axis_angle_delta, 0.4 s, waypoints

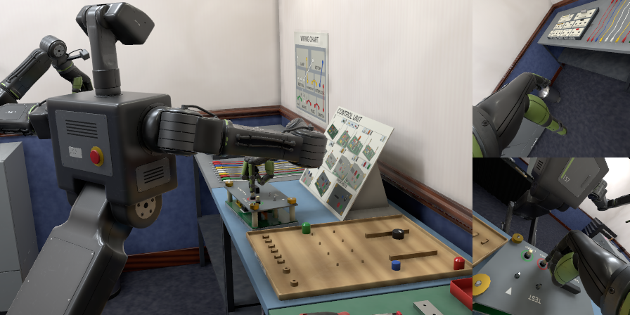R 381 -149 95, -32 11 -94, -79 53 33, 0, tips 21 44 80, 18 48 125, 6 44 75, -10 40 66, -23 39 60. L 296 502 322, 0 0 -100, -94 -35 0, 96, tips 15 12 123, 21 -106 124, 4 -106 125, -13 -107 122, -28 -104 102. Base. Camera -821 -1066 579, 75 61 -25, 62 -78 -5

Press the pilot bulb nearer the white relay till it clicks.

right position: 0.3 -0.1 -0.2; rotation: -0.68 -0.73 -0.01 0.1; thumb: 0.0 0.0 0.1; index: -0.1 0.2 0.0; middle: 0.0 0.0 0.0; ring: 0.0 0.0 0.0; little: 0.0 0.0 0.0
left position: 0.4 -0.1 0.0; rotation: 0.22 0.97 0.04 0.1
base: 0.0 0.0 0.0
